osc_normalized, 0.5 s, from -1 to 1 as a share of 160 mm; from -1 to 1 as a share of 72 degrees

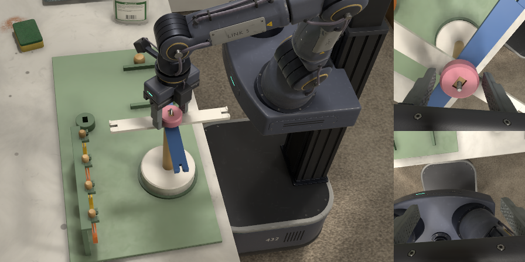R 263 -105 331, 0 0 -100, 0 -100 0, 110. L 401 334 237, 0 0 -100, -85 -52 0, 62. Camera 556 1132 1216, -16 -60 -78, -98 18 7

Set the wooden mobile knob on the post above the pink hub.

[0.000, 0.000, 0.000, 0.000, 0.000, 0.000, -1.00, 0.029, -0.037, 0.125, -0.001, 0.002, 0.038, -0.14]
